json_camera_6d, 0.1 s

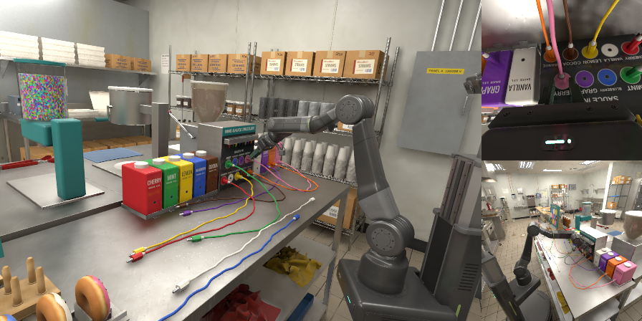R 65 -23 1415, -60 57 56, -60 15 -79, 27. Base. Camera 471, 7 -97 -25
{"arm": {"position": [0.065, -0.023, 1.415], "rotation": [0.537, 0.806, -0.248, -0.596, 0.155, -0.788], "gripper": 0.027}, "base": [0.000, 0.000, 0.000]}

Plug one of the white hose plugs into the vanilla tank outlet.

{"arm": {"position": [0.090, -0.022, 1.394], "rotation": [0.484, 0.817, -0.312, -0.683, 0.130, -0.719], "gripper": 0.027}, "base": [0.000, 0.000, 0.000]}
